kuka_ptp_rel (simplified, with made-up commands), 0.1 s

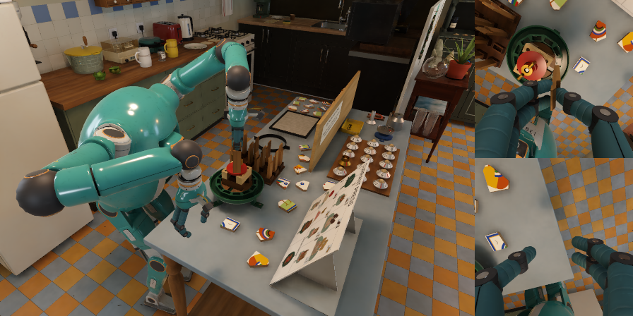R joints 92 105 -60 123 -71 91 -16, 375 -356 185, 1 0 -100, -52 -86 0, 45, tips 0 -32 145, 12 31 147, -12 31 147. L joints 144 29 -92 76 -52 91 -4, 427 -74 285, -2 6 -100, 22 -97 -7, 0, tips 0 9 144, 12 -9 146, -12 -8 146. Torso joints 436. Base. Camera 622 -883 803, -19 80 -57, 97 24 1

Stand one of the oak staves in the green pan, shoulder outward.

R: PTP_REL {A1 -0.24, A2 -0.02, A3 -0.19, A4 0.01, A5 -0.12, A6 -0.23, A7 -0.09}
R: GRIP(45.1)
L: PTP_REL {A1 -1.16, A2 -0.32, A3 -1.57, A4 1.81, A5 -0.72, A6 -2.83, A7 0.62}
SET_torso({t1 1.0})
